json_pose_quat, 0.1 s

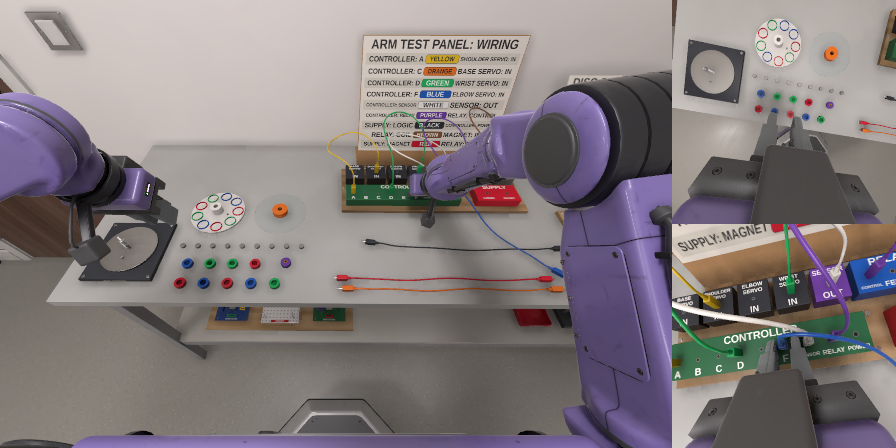R 667 -225 59, 62 -1 -78, -1 -100 0, 21. L 422 291 244, 37 0 -93, 0 -100 0, 21. Head 0 52. Camera 126 0 595, 62 0 -78, 0 -100 0
{"right": {"position": [0.667, -0.225, 0.059], "rotation": [0.003, 0.944, -0.003, 0.330], "gripper": 0.021}, "left": {"position": [0.422, 0.291, 0.244], "rotation": [0.001, -0.982, 0.003, -0.190], "gripper": 0.021}, "head": [-0.001, 0.902]}

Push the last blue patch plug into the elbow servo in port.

{"right": {"position": [0.668, -0.225, 0.061], "rotation": [0.002, 0.944, -0.003, 0.331]}, "left": {"position": [0.422, 0.290, 0.244]}}
